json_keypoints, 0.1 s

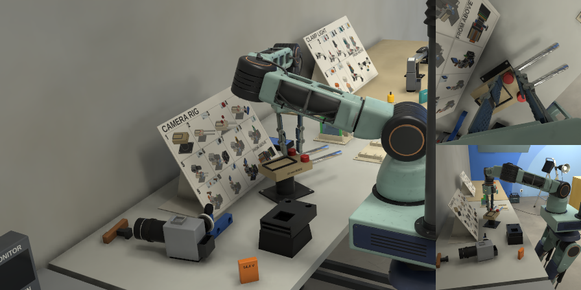R 464 -264 125, 1 0 -100, -69 -73 0, 34. Base. Camera -401 1293 870, 55 -75 -38, -83 -55 -10
{"arm": {"points": [463.7, -264.2, 244.6, 483.0, -244.8, 124.7, 445.8, -284.1, 124.6]}, "base": [0.0, 0.0, 0.000]}

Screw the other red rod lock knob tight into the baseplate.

{"arm": {"points": [463.9, -264.3, 244.8, 475.6, -239.9, 124.8, 452.6, -288.9, 124.8]}, "base": [-0.1, 0.0, 0.000]}
